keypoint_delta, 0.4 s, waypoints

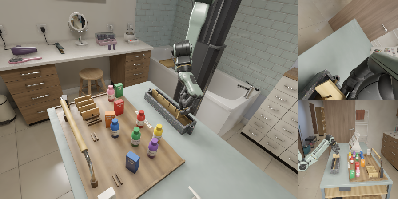R 205 425 505, -23 95 -21, 62 -2 -79, 0, tips 20 47 149, 31 66 150, 9 66 150, -14 51 68. Base. Camera 527, 7 61 79, 99 -12 0

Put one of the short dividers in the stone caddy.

R491504494517504506511504513t502512496i499494498m499492496r500500500 B500500500
